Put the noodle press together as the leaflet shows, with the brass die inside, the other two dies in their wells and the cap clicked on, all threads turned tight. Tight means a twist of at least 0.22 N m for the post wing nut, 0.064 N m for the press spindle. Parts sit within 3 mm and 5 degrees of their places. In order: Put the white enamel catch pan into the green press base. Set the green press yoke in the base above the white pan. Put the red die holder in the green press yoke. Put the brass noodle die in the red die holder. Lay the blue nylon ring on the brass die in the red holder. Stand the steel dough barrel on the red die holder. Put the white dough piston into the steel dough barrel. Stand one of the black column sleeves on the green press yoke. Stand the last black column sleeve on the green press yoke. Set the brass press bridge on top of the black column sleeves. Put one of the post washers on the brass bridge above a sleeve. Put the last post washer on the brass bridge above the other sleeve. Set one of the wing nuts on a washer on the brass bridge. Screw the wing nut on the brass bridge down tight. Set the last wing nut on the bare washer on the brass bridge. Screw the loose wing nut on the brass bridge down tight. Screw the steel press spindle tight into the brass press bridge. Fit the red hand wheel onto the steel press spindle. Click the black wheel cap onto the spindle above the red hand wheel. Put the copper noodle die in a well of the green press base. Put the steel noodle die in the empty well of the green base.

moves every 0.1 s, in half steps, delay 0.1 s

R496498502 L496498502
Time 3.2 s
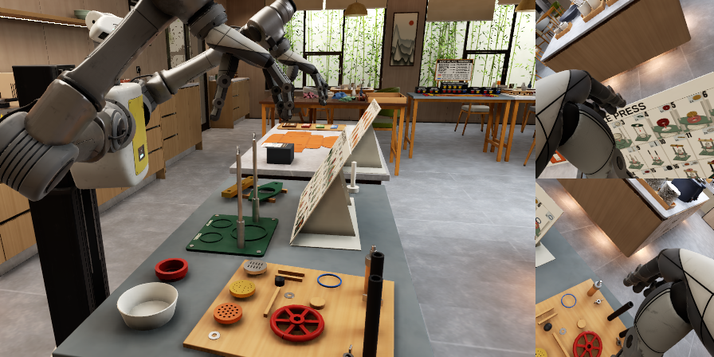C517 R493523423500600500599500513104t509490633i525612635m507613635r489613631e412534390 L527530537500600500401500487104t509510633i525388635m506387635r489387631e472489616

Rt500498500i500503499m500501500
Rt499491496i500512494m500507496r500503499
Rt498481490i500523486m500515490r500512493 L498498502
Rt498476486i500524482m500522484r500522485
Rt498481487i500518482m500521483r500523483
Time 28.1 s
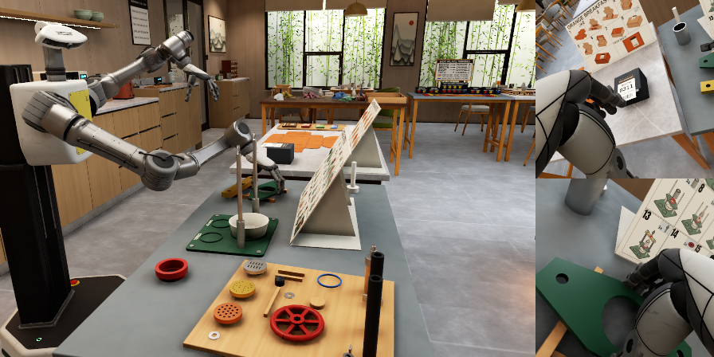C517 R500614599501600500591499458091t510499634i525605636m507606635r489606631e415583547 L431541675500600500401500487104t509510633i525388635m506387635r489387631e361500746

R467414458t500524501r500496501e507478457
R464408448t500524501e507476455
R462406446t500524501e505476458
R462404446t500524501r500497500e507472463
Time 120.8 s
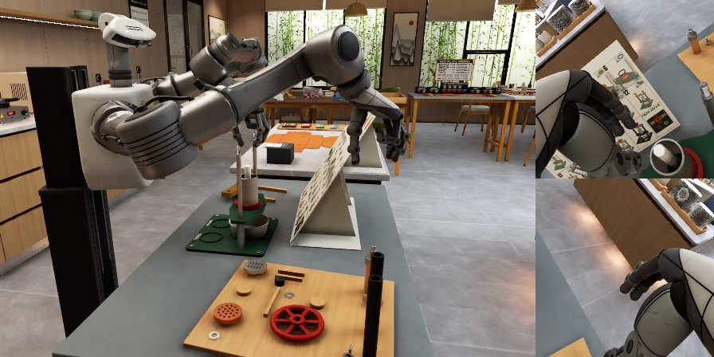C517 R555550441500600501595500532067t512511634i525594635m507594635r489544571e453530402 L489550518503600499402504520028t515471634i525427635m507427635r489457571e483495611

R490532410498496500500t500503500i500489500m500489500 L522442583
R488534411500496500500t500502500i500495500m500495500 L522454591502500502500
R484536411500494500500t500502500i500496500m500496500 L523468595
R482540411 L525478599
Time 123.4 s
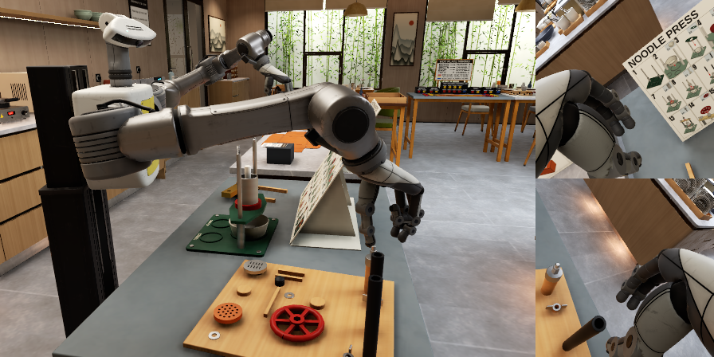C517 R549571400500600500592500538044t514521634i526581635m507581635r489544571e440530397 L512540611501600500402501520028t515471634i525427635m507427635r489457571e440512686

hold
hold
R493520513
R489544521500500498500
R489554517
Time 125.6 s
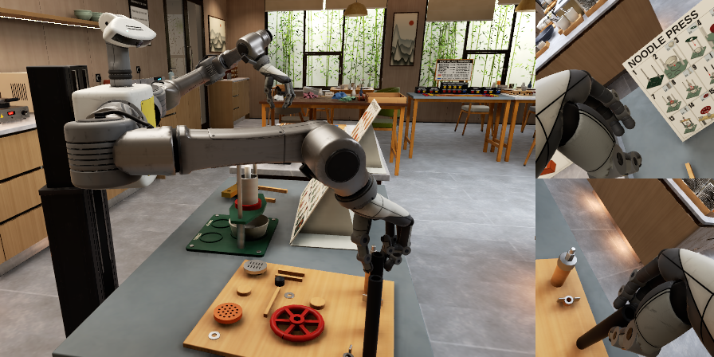C517 R548586403500600500592500538019t516533634i526568635m507566635r489544571e438534395 L512540611501600500402501520028t515471634i525427635m507427635r489457571e440512686

Rt500499500i500495500m500500499
Ri500495500m500501500
Rt500502500i500499500m500499500
Rt501511498i499498499m500495499r500500499
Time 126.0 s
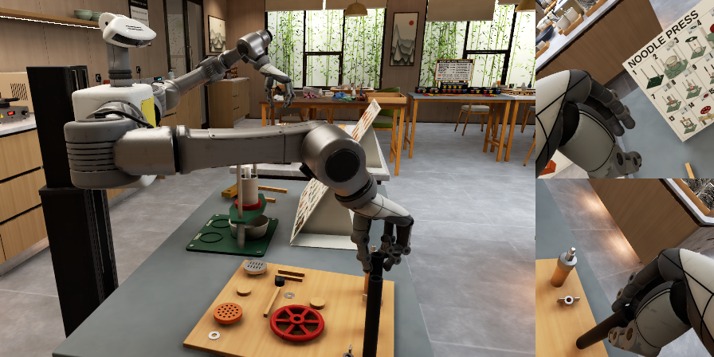C517 R548586403500600500592500538017t515532635i526564636m507566636r489544571e438534395 L512540611501600500402501520028t515471634i525427635m507427635r489457571e440512686

Rt502517495i499496498m500492497r500500497
Rt501513496m500494497
Rt501513496i499494498m499493497r500500497
Rt501513496r500500497
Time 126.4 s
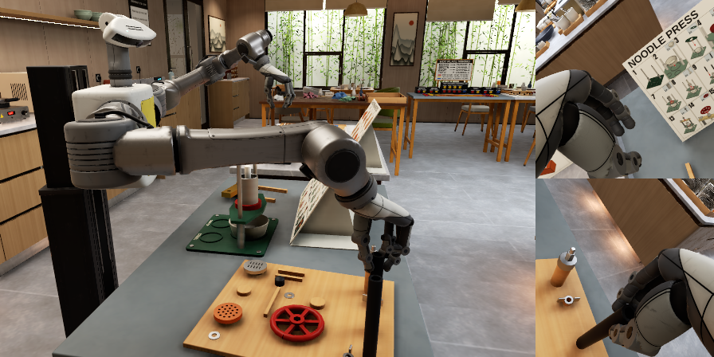C517 R548586403500600500592500538014t516535634i526565635m507565635r489544567e438534395 L512540611501600500402501520028t515471634i525427635m507427635r489457571e440512686

Rt501513496r500500497
Rt501513496i499493498m500492497r500500497
R498494502t501514496r500501497
R498476502t501514496r500501497
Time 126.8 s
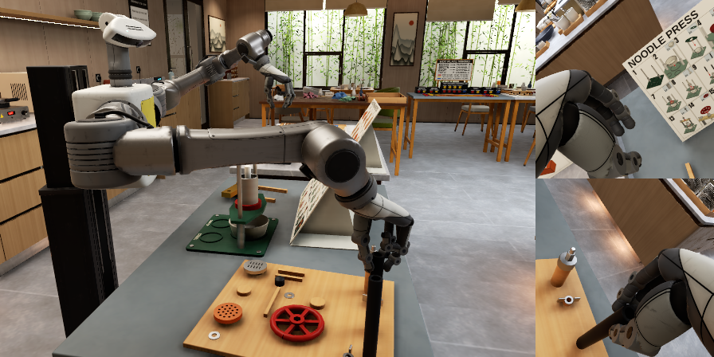C517 R548586403500600500592500538014t516535634i526565635m507565635r489544564e438534395 L512540611501600500402501520028t515471634i525427635m507427635r489457571e440512686

R498456502t501515496r500501497
R494448506t501515495
R493448517t501516495i498493497r500501498
R489444541500498500500t501516495m499491496r500502499
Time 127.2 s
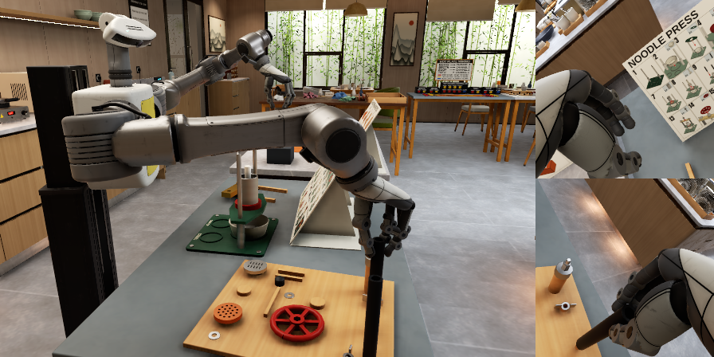C517 R548576404500600500592500538014t516535634i526565635m507565635r489545561e437530396 L512540611501600500402501520028t515471634i525427635m507427635r489457571e440512686

R482438565500496500500t501516495i499492497
R478434582500496500500t501517494
R476430588500496500500t501518494i499491497
R476432590500496500500t501517494
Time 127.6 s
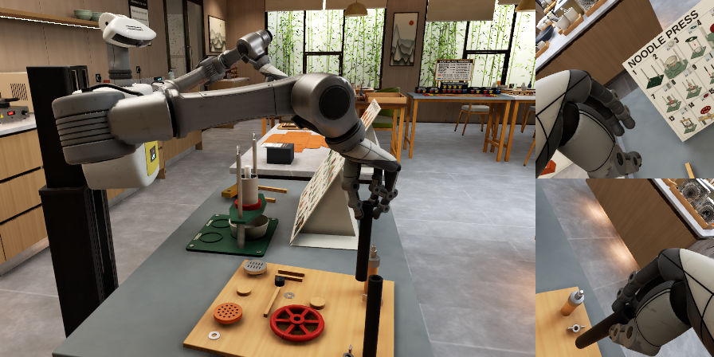C517 R544563420501600499591500541013t516535634i526565635m506565635r489547560e435523396 L512540611500600500402500520028t515471634i525427635m507427635r489457571e440512686

R478434592502496500500t501517494m500490496
R478436594502496500500t501517494
R476438594502494500500t501517495
R477442596500494502500t501517495
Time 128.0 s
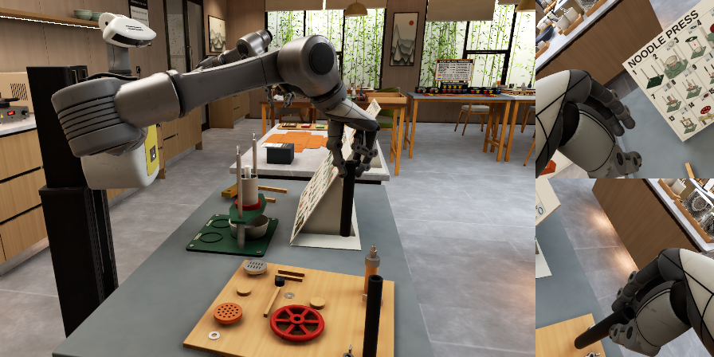C517 R540549440501600500590499544013t516535634i526564635m507565635r489547560e438521397 L512540611500600500402500520028t515471634i525427635m507427635r489457571e440512686

R479446598500494502500t501517495
R481450602502494500500t501518494
R483452603t501518494e566512526
R487454605502496500500t501518494e577508535
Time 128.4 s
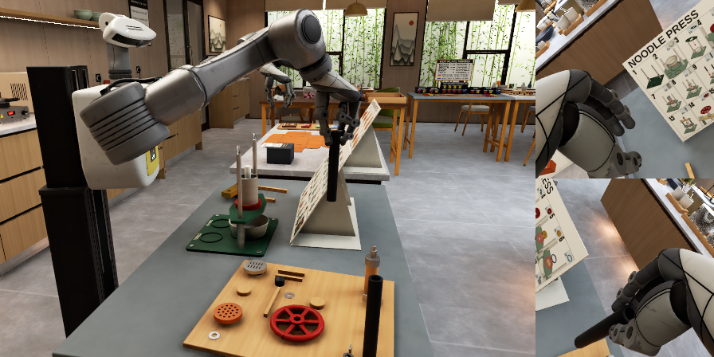C517 R536539461501600500588500547013t516535634i526564635m507565635r489547560e449524401 L512540611501600500402500520028t515471634i525427635m507427635r489457571e440512686

R493456607500494500500t501518494
R501458606500494500500t501518494
R505458604502496500500t501518494
R507458604502496500500t501518494
